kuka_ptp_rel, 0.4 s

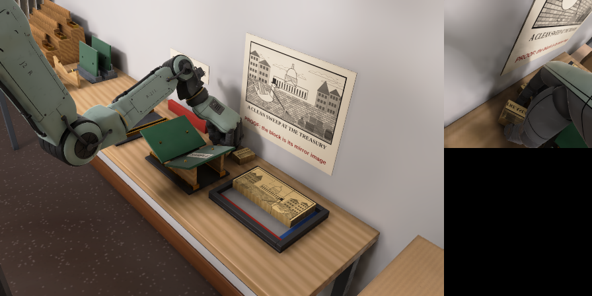R joints 16 15 89 -34 -87 80, 589 -262 24, 17 -2 -98, -10 -100 0, 20, tips 19 28 149, 20 83 150, 8 52 89, -13 48 80. Torso joints 612. Base. Camera -346 -540 646, 80 25 -55, 32 -95 5

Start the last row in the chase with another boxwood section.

PTP_REL {A1 0.06, A2 0.06, A3 0.79, A4 0.04, A5 -0.66, A6 -0.52}
GRIP(3.1)
SET_thumb({thumb_x 1.1, thumb_y 9.6, thumb_z -1.9})
SET_index({index_x 1.2, index_y -7.7, index_z -1.8})
SET_middle({middle_x 0.6, middle_y 0.0, middle_z -5.7})
SET_ring({ring_x 0.0, ring_y 0.3, ring_z -4.6})
